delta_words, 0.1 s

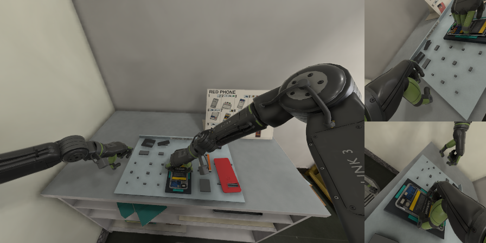R -11 524 302, 0 100 0, -100 0 7, 33, tips 16 14 111, 16 79 110, 6 44 74, -10 40 65, -21 39 58. L -268 489 330, 0 100 1, -50 1 -87, 18, tips 17 -24 106, 17 -70 107, 6 -43 74, -10 -40 66, -21 -39 59. Base. Camera 559, 0 61 79, 100 0 0

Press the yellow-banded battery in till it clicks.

R down 2 away 3 close 4t500503496i500497497m500500500r500501501l500500500 L right 0 open 1t500500500i500499500m500500499r500500499l499500500 B500500500
